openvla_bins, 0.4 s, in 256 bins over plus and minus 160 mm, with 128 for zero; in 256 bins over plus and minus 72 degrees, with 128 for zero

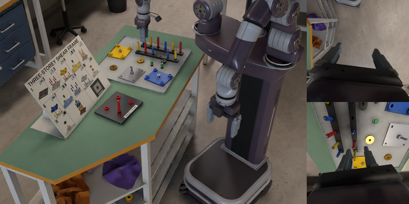R -50 -351 2152, 1 77 64, -27 62 -74, 38. L 248 87 1428, 2 76 65, 71 44 -55, 94. Base. Camera 2031, -2 -76 -65

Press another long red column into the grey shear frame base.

130 124 133 128 128 128 103 128 128 128 128 128 128 255 128 128 128
